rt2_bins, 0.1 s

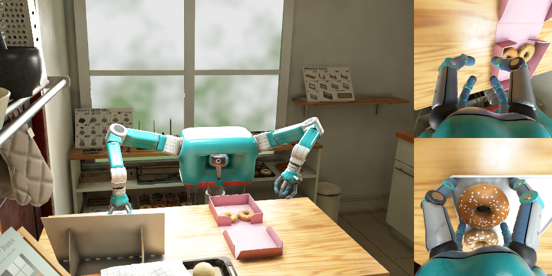R 422 -542 24, 1 0 -100, 69 73 0, 112, tips 0 -63 124, 62 0 123, 0 62 123, -62 0 123. L 520 222 143, 2 -34 -94, 74 -63 24, 41, tips 0 28 123, 27 0 123, 0 -27 123, -28 0 123. Base. Camera 2160 -434 891, -95 17 -27, 17 99 2

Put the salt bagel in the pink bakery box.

0 128 128 128 128 128 128 31 128 130 128 126 128 128 128 127 128 129 128 128 135 125 125 128 123 128 171 128 128 128 128 128 128 128 128 128 128 128 128 128 128 128
